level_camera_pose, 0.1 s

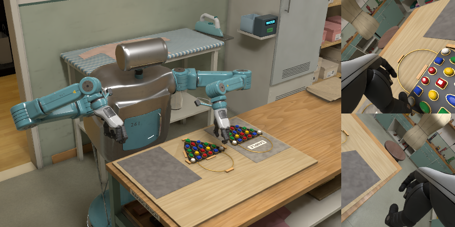R -194 815 1332, 0 100 0, 73 0 -69, 21, tips 17 21 107, 17 72 108, 6 44 74. L 224 948 1565, 0 100 0, -35 0 94, 25, tips 17 -18 107, 16 -74 108, 6 -43 74. Base. Camera 1842, 0 46 89, 100 -1 0
R452704583500600500573500431021t500500500i500500500m500500500 L556737641500600500465500594025t500500500i500500500m500500500 B500500500

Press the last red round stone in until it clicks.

L565735650500600500485500599024t500499500i500501500m500500499
